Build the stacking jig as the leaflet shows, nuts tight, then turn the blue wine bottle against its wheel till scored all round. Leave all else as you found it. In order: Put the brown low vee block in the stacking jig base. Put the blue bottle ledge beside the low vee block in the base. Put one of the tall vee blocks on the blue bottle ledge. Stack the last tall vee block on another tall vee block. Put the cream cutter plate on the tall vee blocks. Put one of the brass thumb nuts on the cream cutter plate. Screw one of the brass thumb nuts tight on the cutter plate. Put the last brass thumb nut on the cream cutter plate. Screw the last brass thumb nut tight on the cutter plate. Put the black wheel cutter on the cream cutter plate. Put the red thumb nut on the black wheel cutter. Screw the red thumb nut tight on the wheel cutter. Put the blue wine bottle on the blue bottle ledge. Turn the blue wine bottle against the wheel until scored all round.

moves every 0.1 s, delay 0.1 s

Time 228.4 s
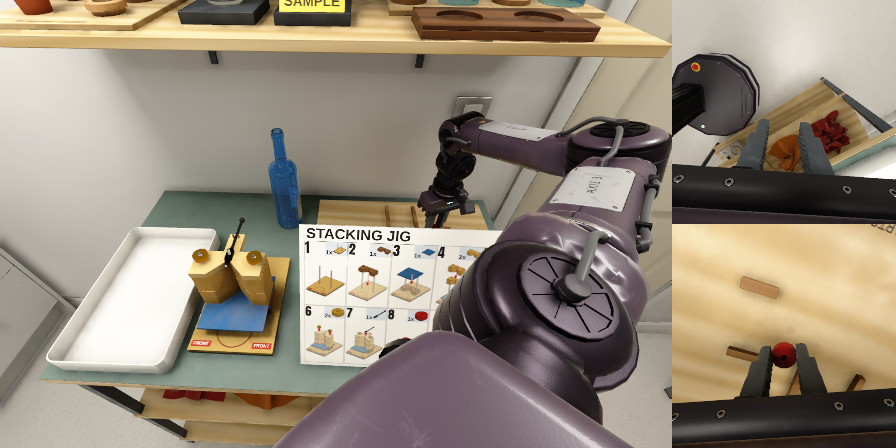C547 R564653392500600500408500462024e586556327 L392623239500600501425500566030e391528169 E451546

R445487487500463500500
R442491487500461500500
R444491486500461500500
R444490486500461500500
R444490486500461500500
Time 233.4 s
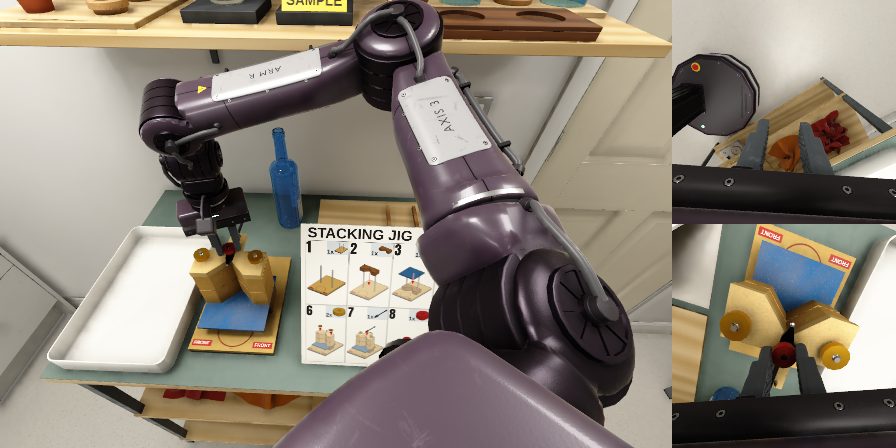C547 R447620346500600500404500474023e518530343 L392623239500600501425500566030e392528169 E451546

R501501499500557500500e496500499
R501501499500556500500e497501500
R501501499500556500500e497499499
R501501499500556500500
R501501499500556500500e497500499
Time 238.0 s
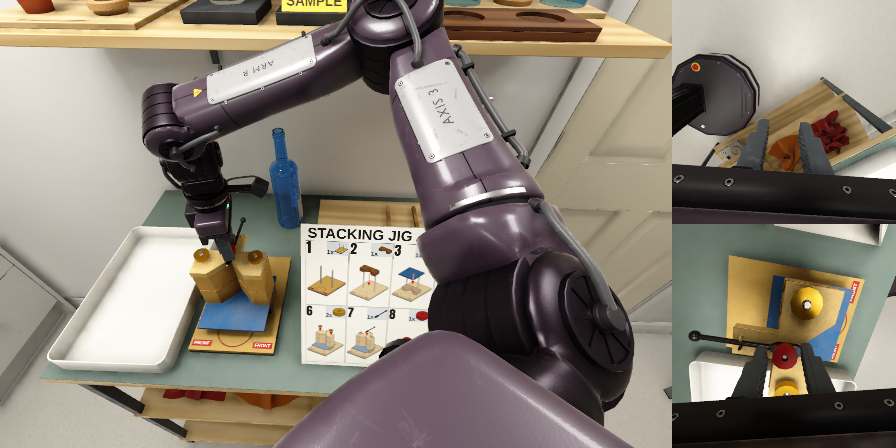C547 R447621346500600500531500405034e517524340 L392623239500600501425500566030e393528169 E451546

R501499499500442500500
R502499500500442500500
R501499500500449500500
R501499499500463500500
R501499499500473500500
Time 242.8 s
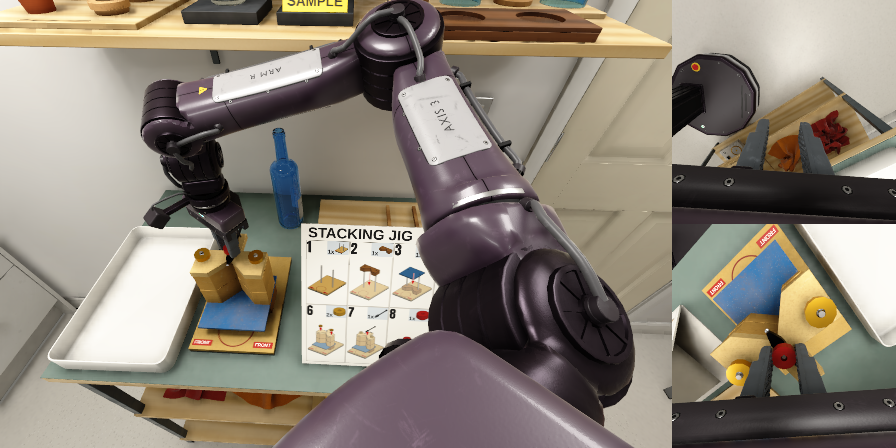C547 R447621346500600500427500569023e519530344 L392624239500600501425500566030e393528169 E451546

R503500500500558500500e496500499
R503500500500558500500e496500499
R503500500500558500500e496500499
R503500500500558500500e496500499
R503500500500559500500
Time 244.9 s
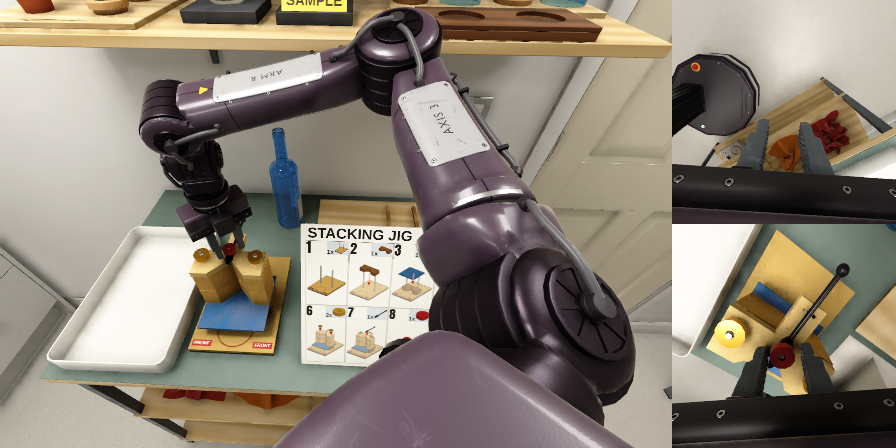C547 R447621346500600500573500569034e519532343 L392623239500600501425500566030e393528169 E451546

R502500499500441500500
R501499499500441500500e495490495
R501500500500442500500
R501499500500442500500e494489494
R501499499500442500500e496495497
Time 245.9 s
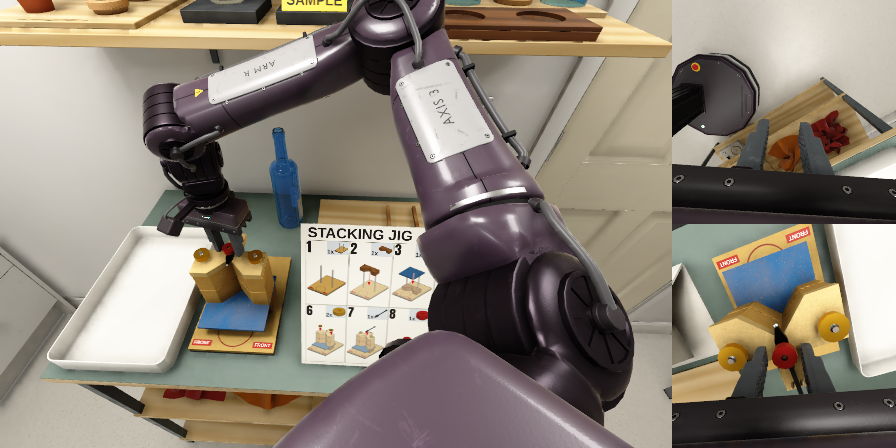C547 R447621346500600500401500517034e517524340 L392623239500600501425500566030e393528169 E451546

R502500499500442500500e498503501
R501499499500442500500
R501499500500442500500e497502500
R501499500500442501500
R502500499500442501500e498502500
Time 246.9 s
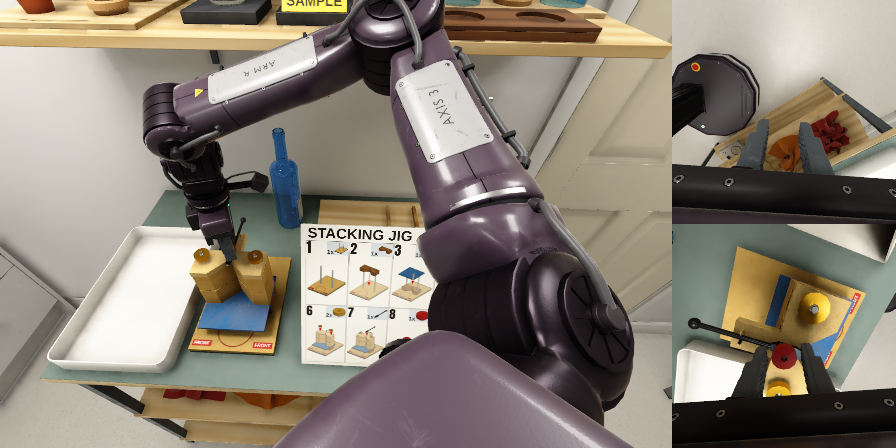C547 R447621346500600500546500411034e517524340 L392623239500600501425500566030e393528169 E451546

R502500500500442500500
R501499500500446500500
R501499499500459500500
R501499499500471500500
R502500499500475500500e495493495
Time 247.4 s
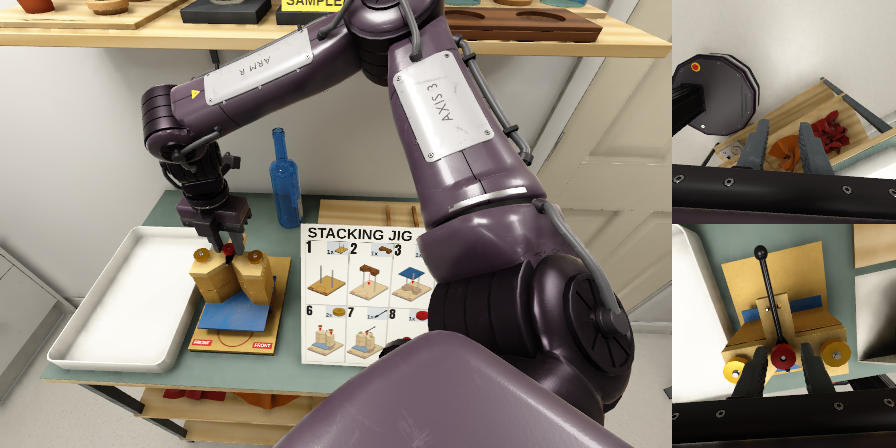C547 R447621346500600500599500490034e516521339 L392623239500600501425500566030e393528169 E451546

R501500499500476500500e491483488
R501499499500481500500e487476482
R501498499500491500500
hold
hold
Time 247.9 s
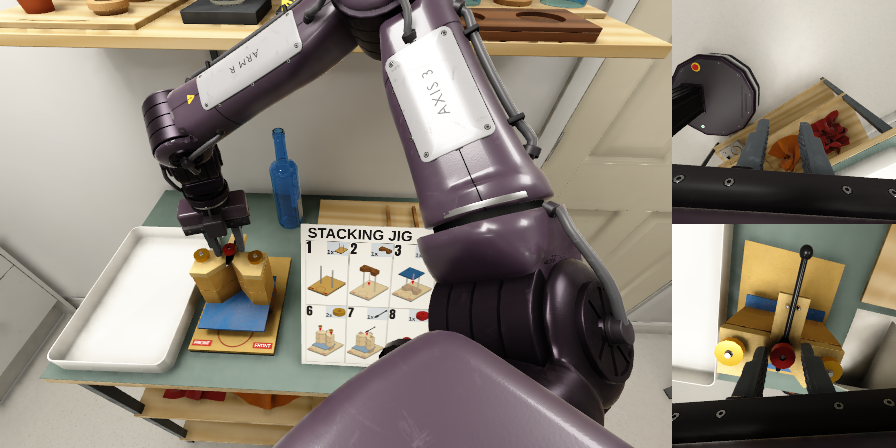C547 R447621346501600500596499526034e513513333 L392623239500600501425500566030e393528169 E451546

hold
hold
R501499500500500500480
hold
hold
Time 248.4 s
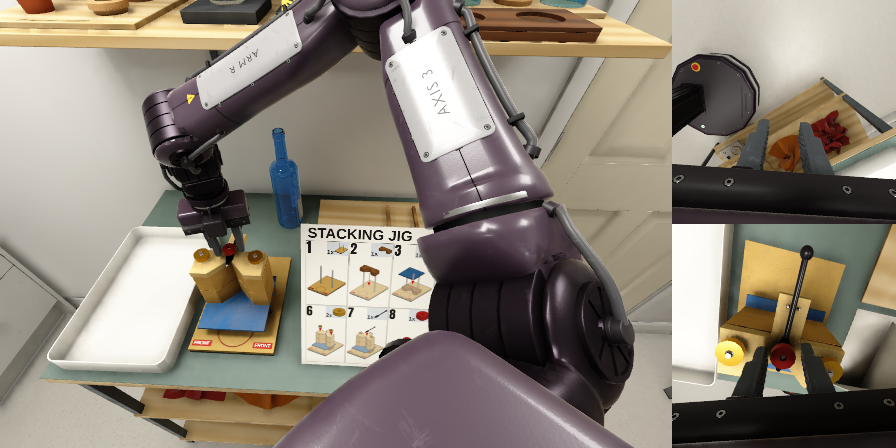C547 R447621346501600500597499526034e513513333 L392623239500600501425500566030e393528169 E451546

R502500499
hold
hold
R502500499500502500500
R502500499500522500500e504517512
R502500499500545500500e509533522
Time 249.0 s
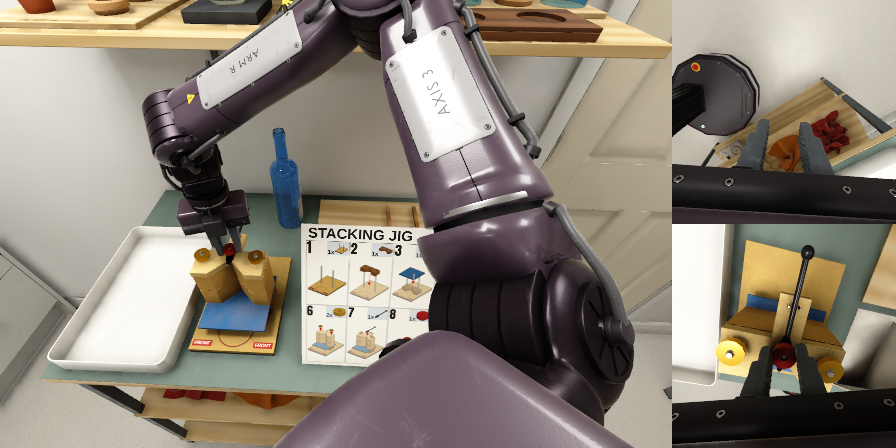C547 R447621346500600500597499525023e513513333 L392624239500600501425500566030e393528169 E451546

R502500500500556501500
R502500500500559501500
R502500500500559501500
R502500500500559500500
R502500500500559500500e499509503
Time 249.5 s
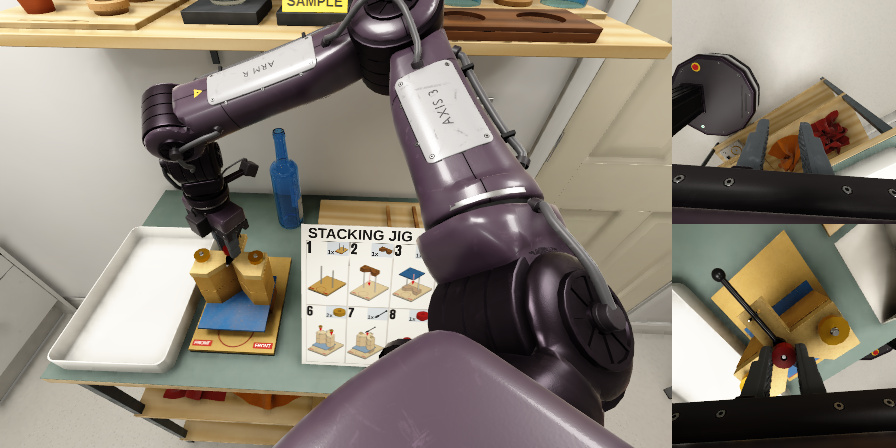C547 R447621346500600500574500433023e517525341 L393624239500600501425500566030e393528169 E451546

R502500500500558500500
R502500500500558500500
R502500500500558500500e499509503
R502500500500558500500
R502500500500559500500e498502500
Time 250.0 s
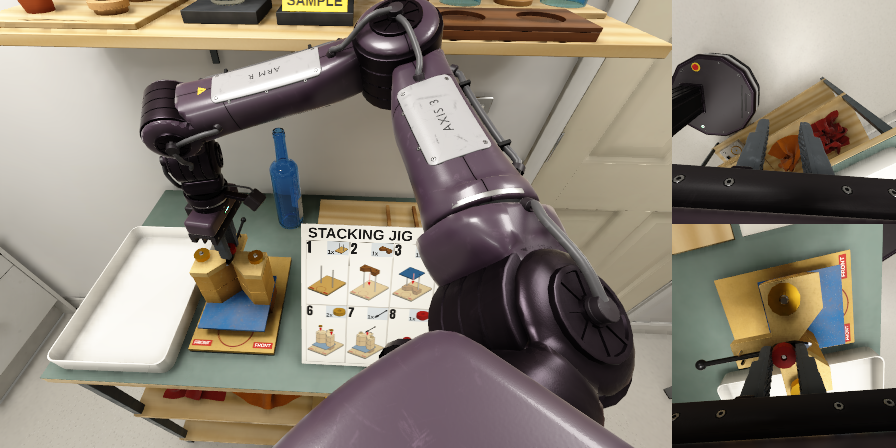C547 R447621345500600500473500404023e518530343 L392623239500600501425500566030e393528169 E451546

R502500500500558500500
R502500500500558500500e497499499
R502500500500558500500e497498499
R502500500500558500500e497501500
R502500500500558500500e498502500
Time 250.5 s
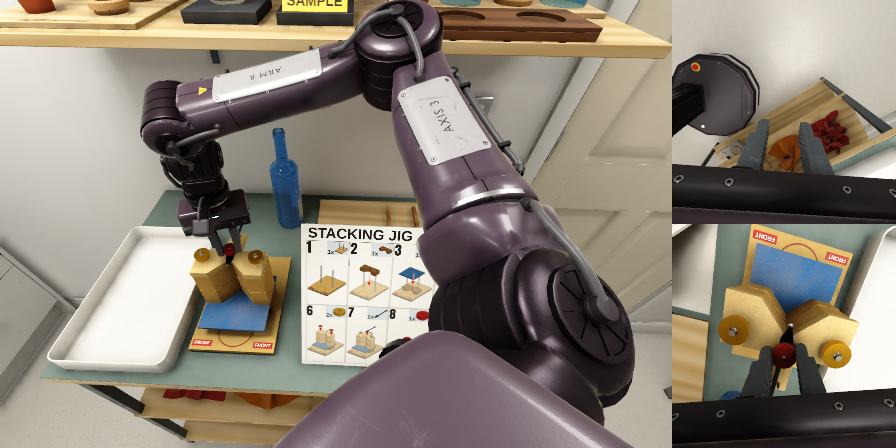C547 R447621346500600500402500481023e519531343 L392623239500600501425500566030e393528169 E451546

R502500500500558500500e497500499
R502500500500558500500e496500499
R502500500500559500500e496499499
R502500500500558500500
R502500500500558500500e496500499
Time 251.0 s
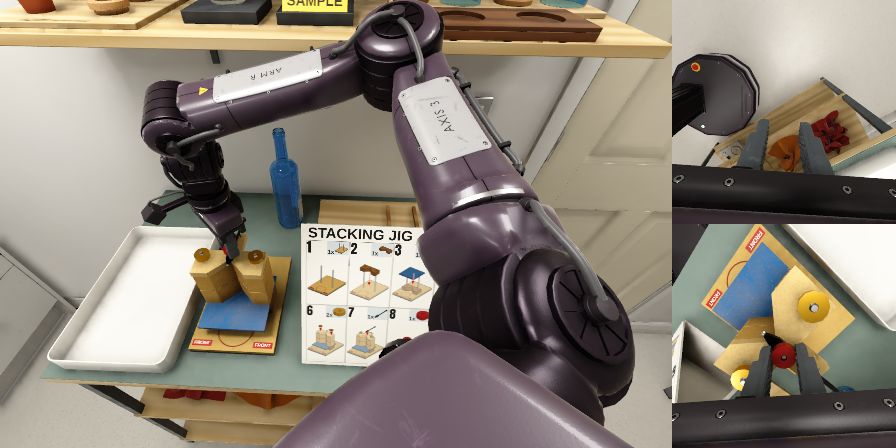C547 R447621346500600500439500579023e519530343 L392623239500600501425500566030e393528169 E451546

R502500500500558500500e496498498
R502500500500558500500
R502500500500559500500e496502500
R502500500500558500500e496499499
R502500500500558500500
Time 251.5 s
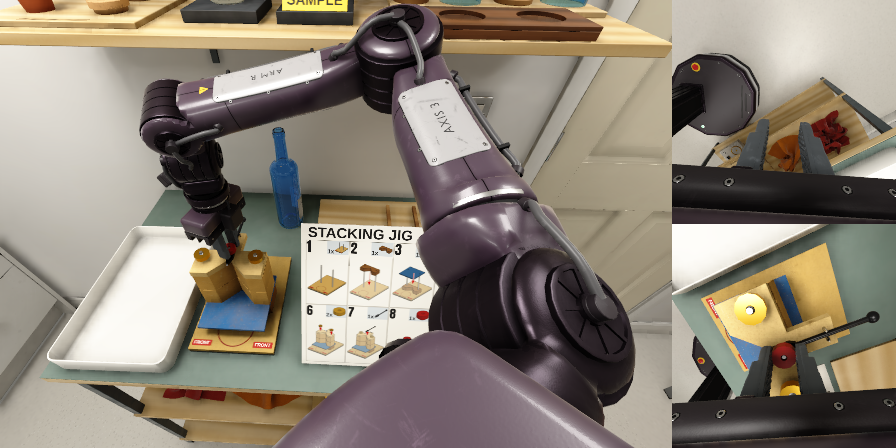C547 R447621346500600500544500590023e519531343 L392623239500600501425500566030e393528169 E451546

R502500500500556500500
R502500500500536500500
R502500500500513500500
hold
hold
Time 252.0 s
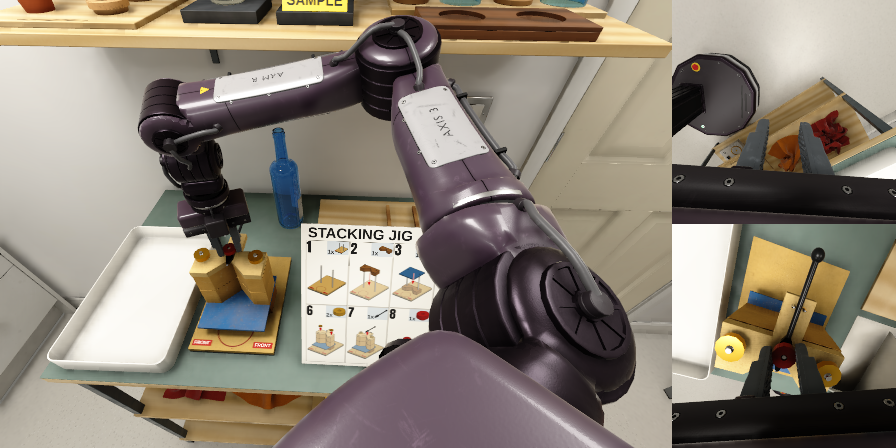C547 R447621346500600500594500535023e519534344 L392623239500600501425500566030e393528169 E451546

R502500500500500500511
hold
hold
hold
hold
hold
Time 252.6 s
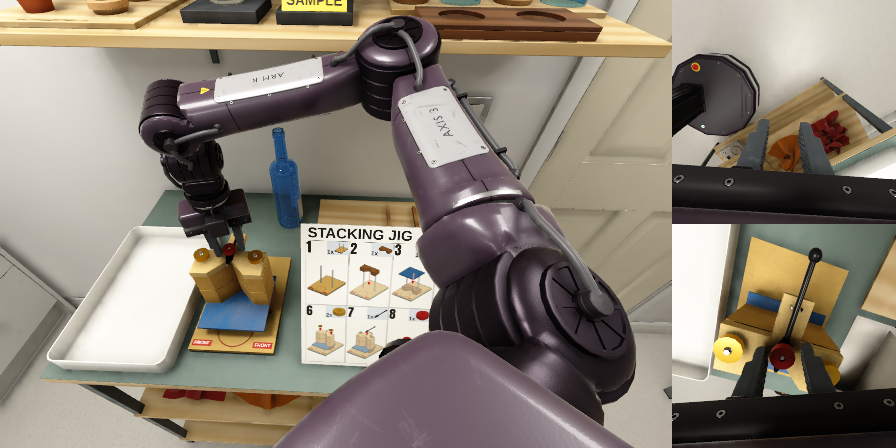C547 R447621346500600500594500534034e519534344 L392623239500600501425500566030e393528169 E451546

R501499499500488500500e496495498
R501499499500465500500
R501499499500449500500
R501499499500443500500e495491496
R501499499500442500500
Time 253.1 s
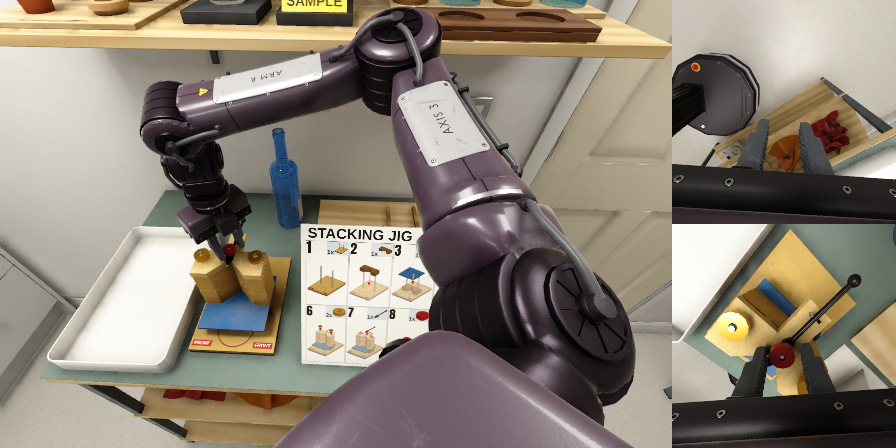C547 R447621346500600500561500579034e519532344 L392624239500600501425500566030e393528169 E451546

R501499499500442500500e495489495
R501500499500442500500
R501499500500442500500
R501499500500442500500e495490495
R501499499500442500500e496495497
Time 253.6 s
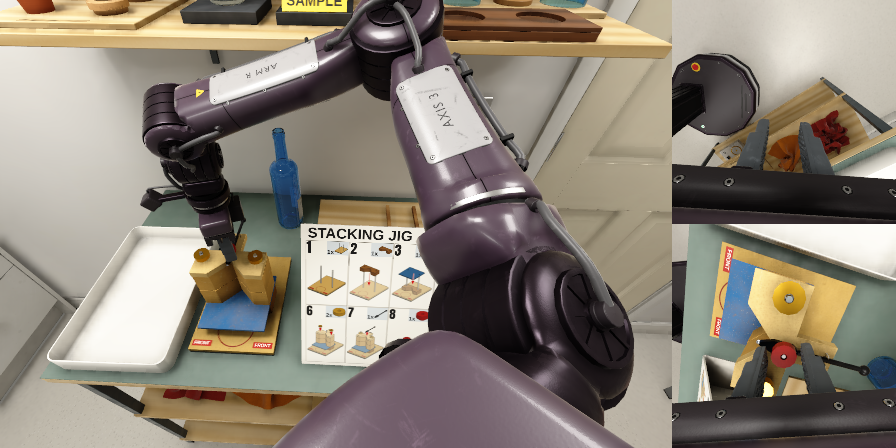C547 R447621346500600500457500590034e518526342 L392623239500600501425500566030e393528169 E451546

R501499499500442500500
R502500500500442500500e498504501
R501499500500442501500
R501500500500442500500e498502500
R501499499500442500500
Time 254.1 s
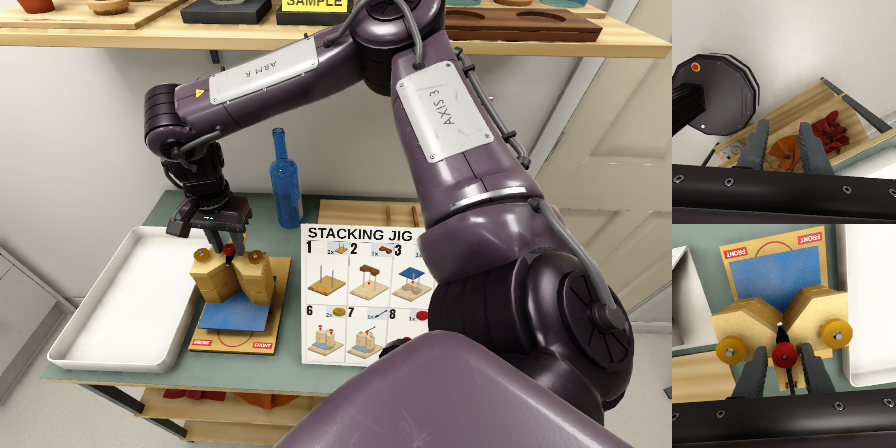C547 R447621346500600500400500502034e517525341 L392623239500600501425500566030e393528169 E451546

R501499499500442500500e497501500
R501499499500441500500
R502500500500442500500e498502500
R501499500500442501500
R501499500500442501500e498501500
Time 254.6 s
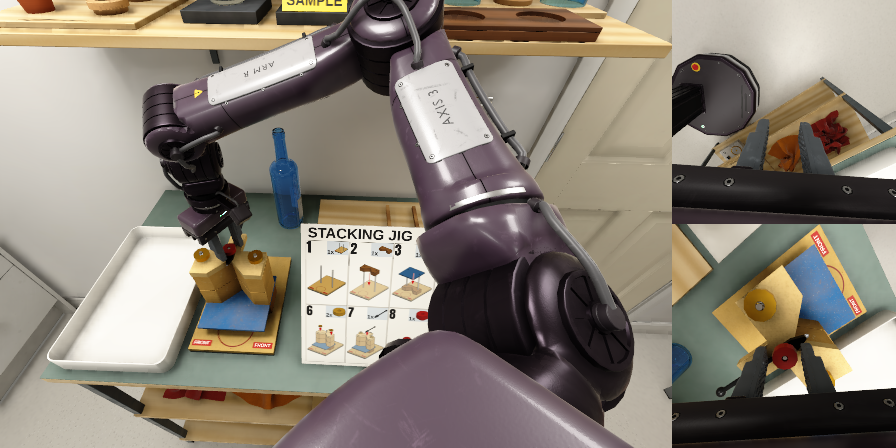C547 R447621346500600500454500411034e517524341 L392623239500600501425500566030e393527169 E451546

R501499499500442500500e497503501
R502500499500442500500e497503501
R501500499500442500500e497501500
R501500500500442500500e496501499
R501499500500442500500
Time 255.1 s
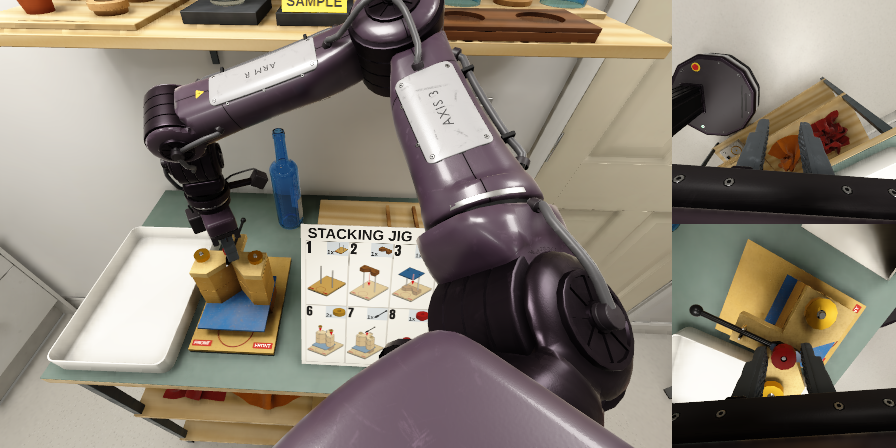C547 R447621346500600500559500419034e517525341 L392624239500600501425500566030e393528169 E451546

R501499499500442500500
R501499499500448500500
R502499499500462500500
R501499499500472500500
R501500499500476500500e493491494
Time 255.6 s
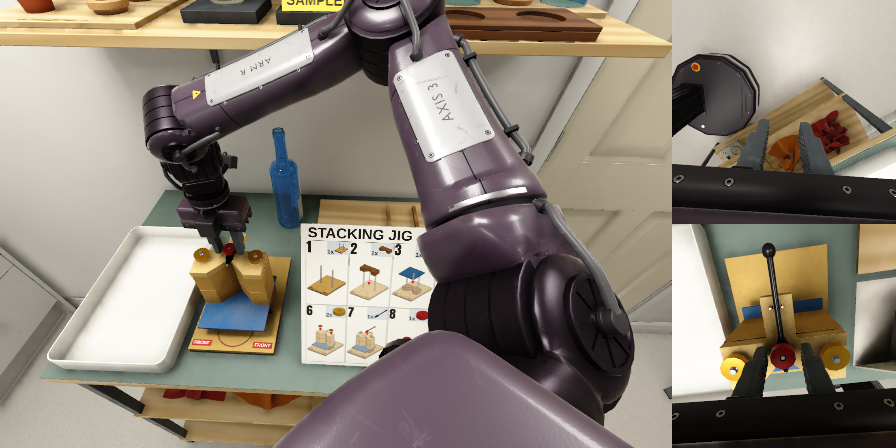C547 R447621346500600500600500497034e516521339 L392623239500600501425500566030e393528169 E451546

R500500499500476500500e488479485
R501499500500482500500e487476482
hold
hold
hold
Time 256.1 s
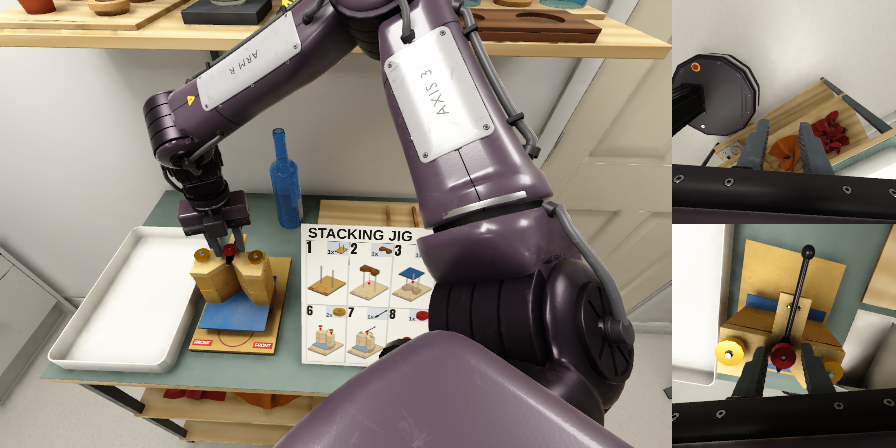C547 R447621346500600500596499527034e513513333 L392624239500600501425500566030e393528169 E451546

hold
hold
R501499499500500500480
hold
hold
hold
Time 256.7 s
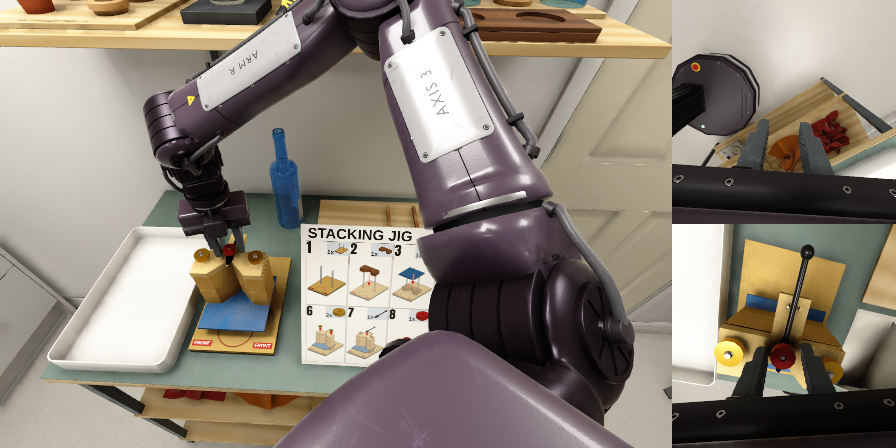C547 R447621346501600500596499526034e513513333 L392624239500600501425500566030e393528169 E451546

hold
hold
R502499500500506500500
R502500499500527500500e506522515
R502500500500548500500e510534522
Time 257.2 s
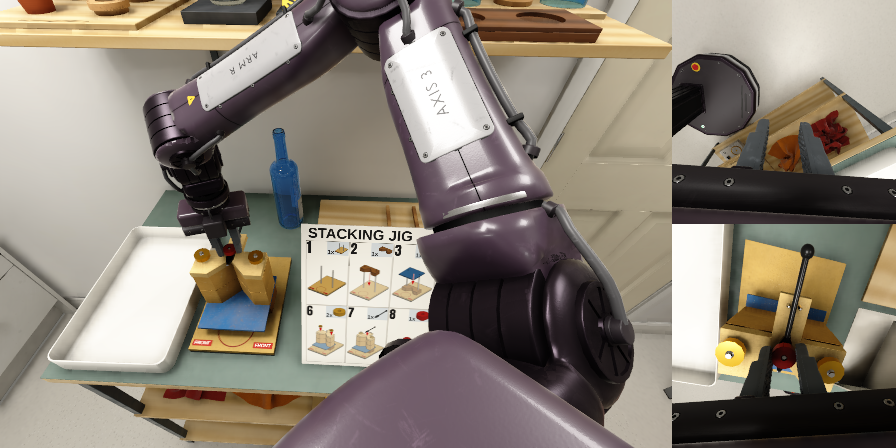C547 R447621346500600500597500523023e513513333 L392624239500600501425500566030e393528169 E451546

R502500500500557501500
R502500500500558501500
R502500500500558500500
R502500500500559500500
R502500500500559500500e499510504
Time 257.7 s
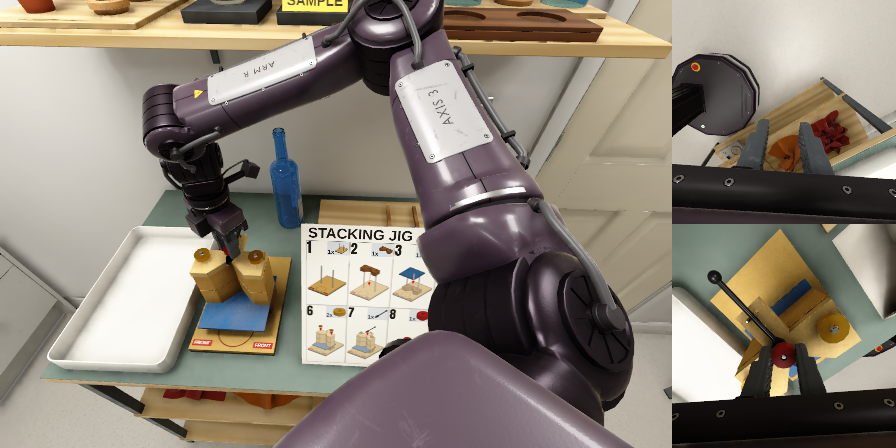C547 R447621345500600500571500430023e517525341 L392623239500600501425500566030e393528169 E451546

R503500500500558500500
R503500500500558500500e499507502
R503500500500558500500
R503500500500558500500
R503500500500558500500e497502500
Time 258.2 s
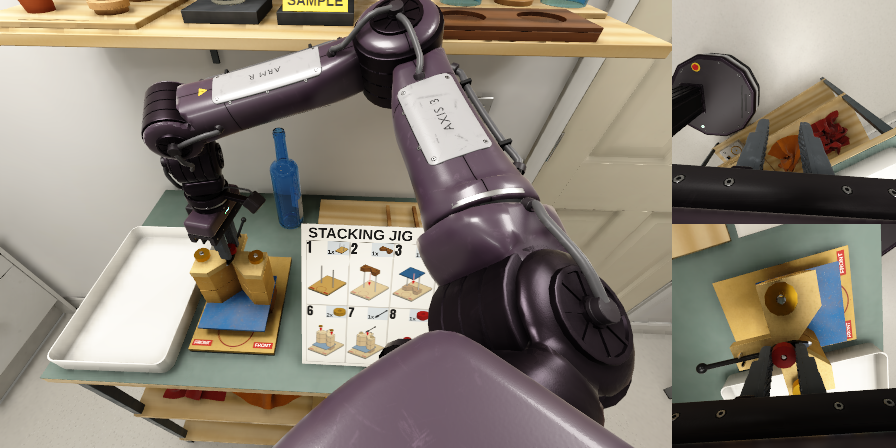C547 R447621346500600500469500405023e519530343 L393623239500600501425500566030e393528169 E451546

R503500500500559500500
R502500500500558500500e496499499
R502500499500558500500
R502500499500558500500e497502500
R502500499500558500500e497497498
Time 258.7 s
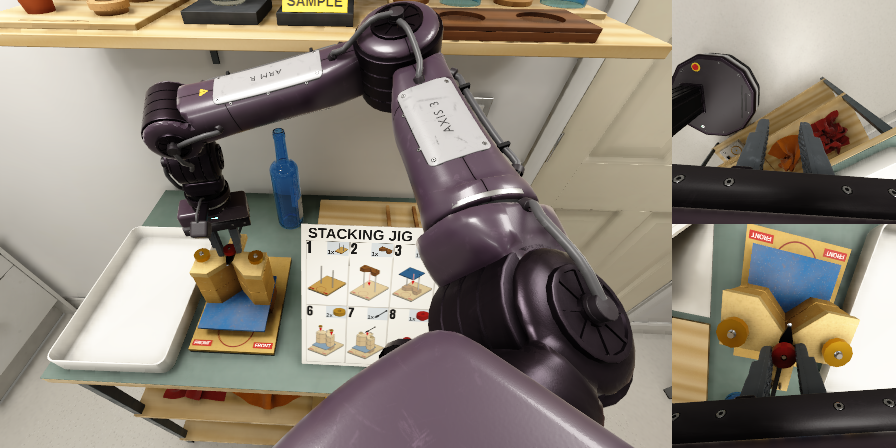C547 R447621346500600500401500485023e519531344 L392624239500600501425500566030e393528169 E451546

R502500500500558500500e496497498
R502500500500558500500
R502500500500558500500e497501500
R502500500500558500500
R502500500500558500500e497499499
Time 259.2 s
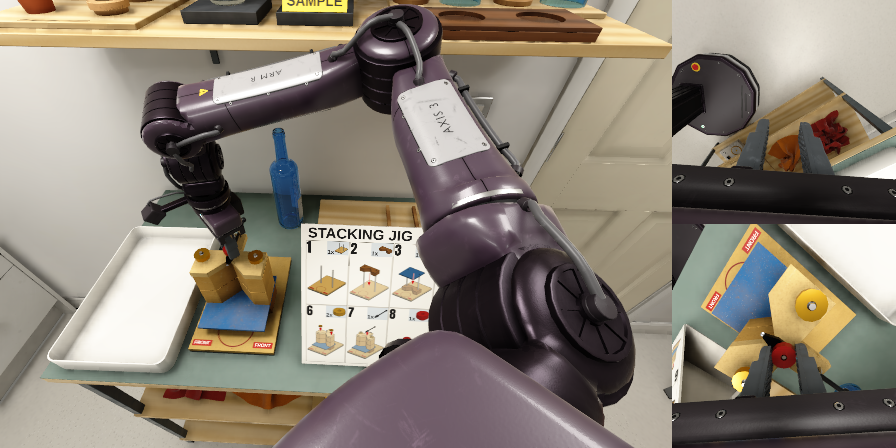C547 R447621346500600500443500582023e518531343 L392624239500600501425500566030e393528169 E451546

R502500500500558500500e497497498
R502500500500558500500e497500499
R502500500500558500500e497502500
R502500500500558500500
R502500500500558500500e498508502
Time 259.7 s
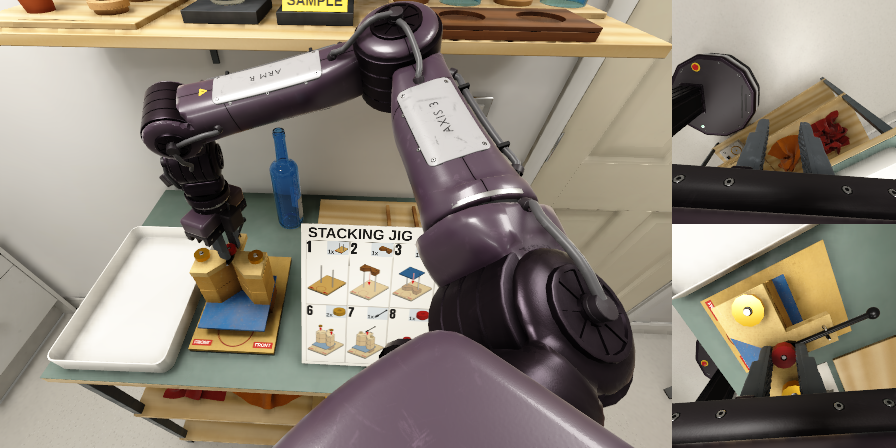C547 R447621346500600500547500588023e518531343 L392623239500600501425500566030e393528169 E451546

R502500500500553500500
R502500500500532500500
hold
hold
R502500500500500500511
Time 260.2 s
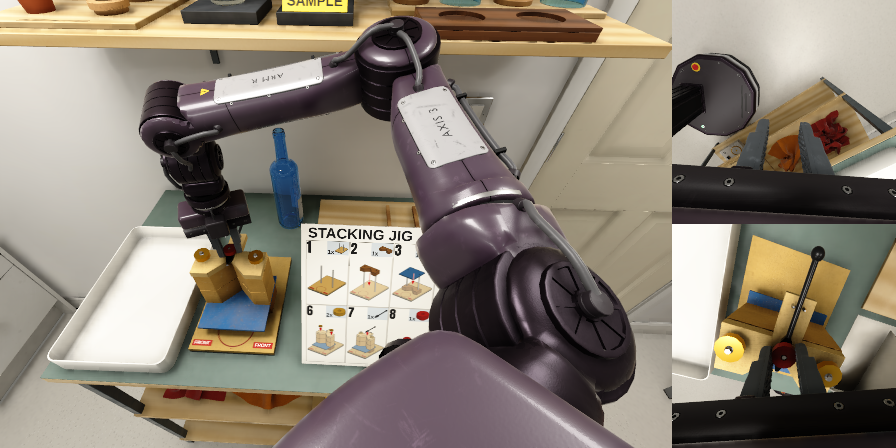C547 R447621346500600500594500534023e519534344 L392623239500600501425500566030e393528169 E451546

hold
hold
hold
hold
R501499499500485500500
R501499499500463500500e496492497
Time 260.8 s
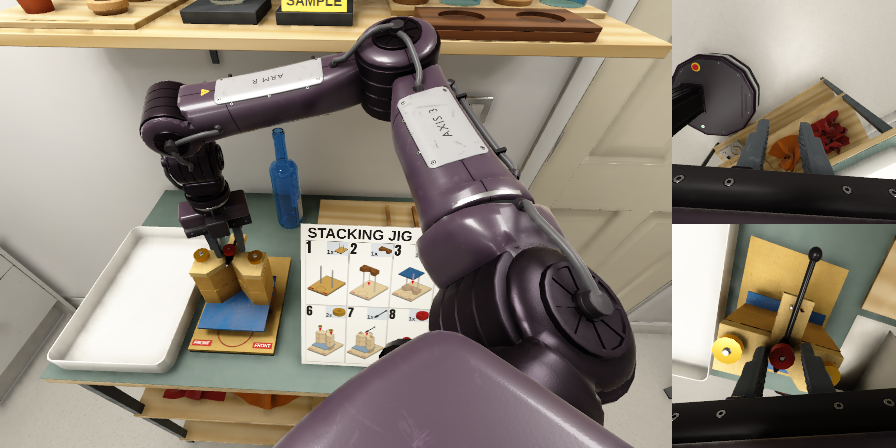C547 R447622346500600500594500534034e519534344 L392623239500600501425500566030e392528169 E451546

R500499499500450500500
R501498499500446500500
R501499500500446501500e496491496
R501499500500446501500
R501499499500446500500
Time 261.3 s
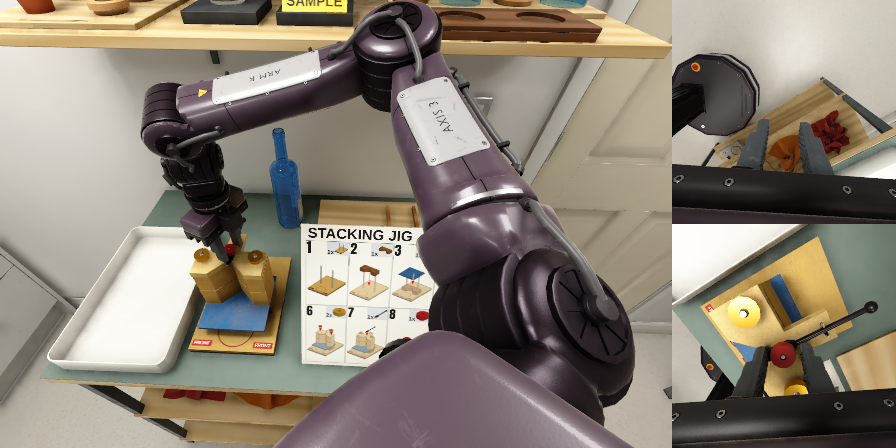C547 R447622346500600500534500594034e518530343 L392624239500600501425500566030e393528169 E451546

R501500499500446500500e494490495
R501500499500446500500
R501499499501446500500e496496497
R501499499500446500500
R502499500500446500500e497500499
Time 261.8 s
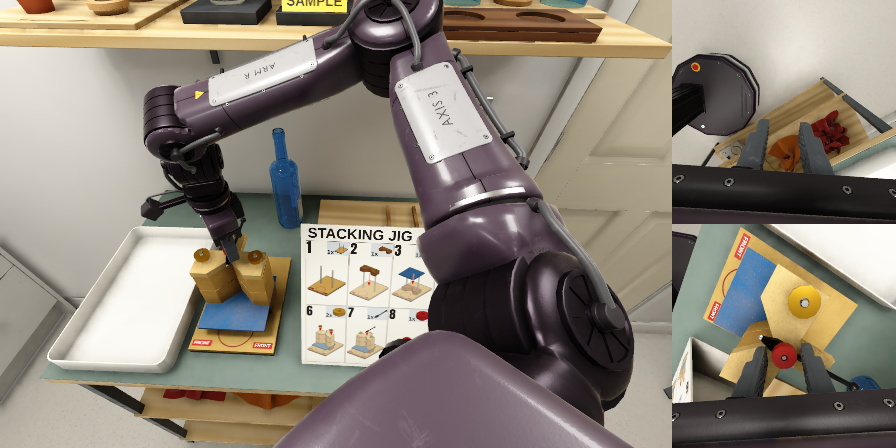C547 R447621346500600500437500577034e517525341 L392623239500600501425500566030e393528169 E451546

R502499500500446501500
R501500500500446500500e498502501
R501499500500461500500e497506502
R501499499500483500500
hold
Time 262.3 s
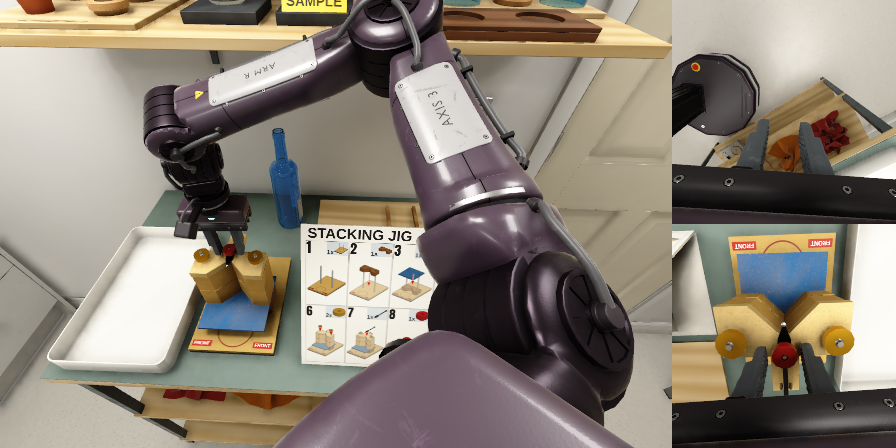C547 R447621346500600500400500494034e517525341 L392623239500600501425500566030e393528169 E451546

R501499499
R501500500500500500480
hold
R501499499
hold
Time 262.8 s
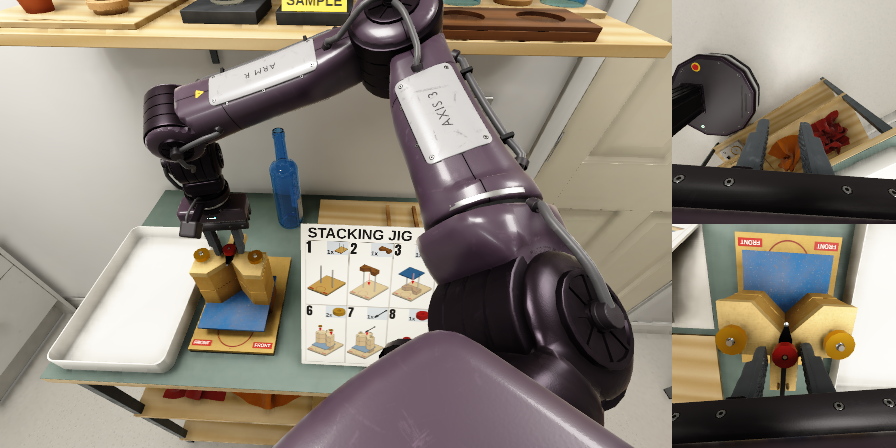C547 R447621346500600500400500491034e517526341 L392623239500600501425500566030e393528169 E451546

hold
hold
hold
R502500499500515500500
R502500499500537500500
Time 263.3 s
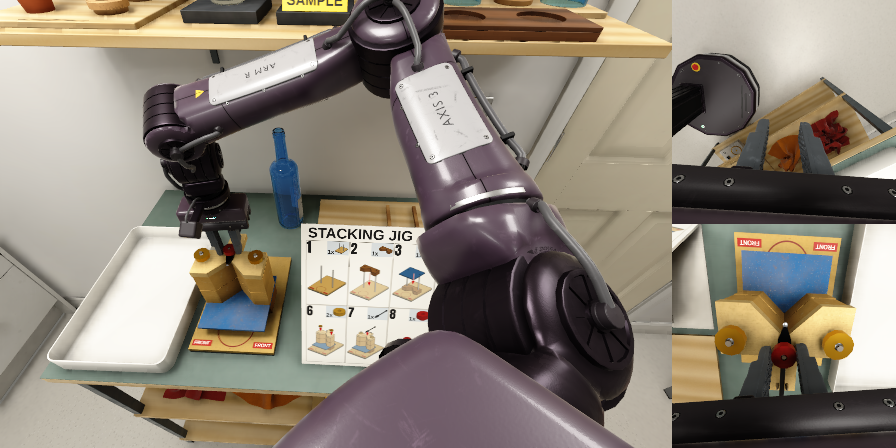C547 R447621346500600500400500493024e517525341 L392623239500600501425500566030e393528169 E451546

R502500499500550500500
R502500499500553500500
R502500500500554500500e500509503
R502499500500555500500
R502499500500555500500e496500499
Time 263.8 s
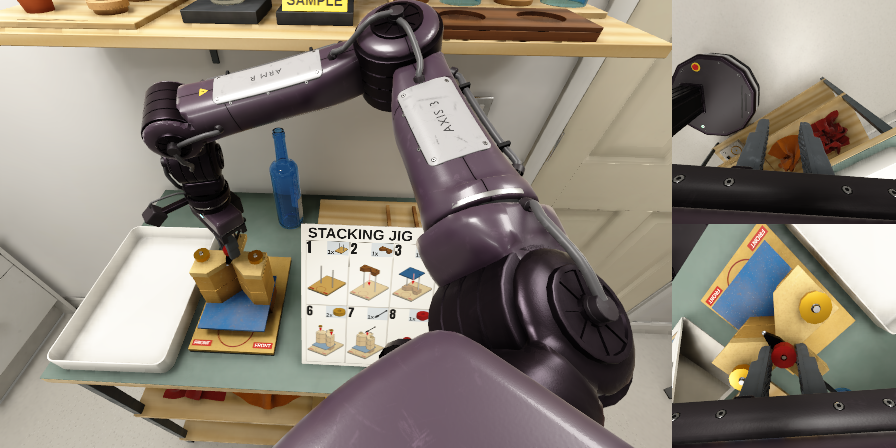C547 R447621346500600500436500577024e519531343 L392623239500600501425500566030e393528169 E451546

R502499500500555500500
R501499499500555500500e496499499
R501500500500554500500e496499499
R501500500500555500500e497502500
R501500500500556500500e496500499
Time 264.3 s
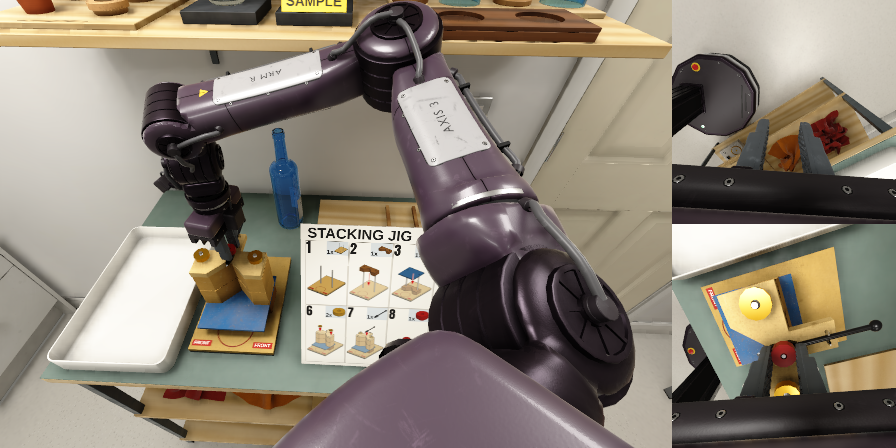C547 R447621346500600500532500595024e518531344 L392623239500600501425500566030e392528169 E451546

R501499501500556500500
R501499501500555500500e498505501
R502499501500541500500
R502500500500519500500
hold
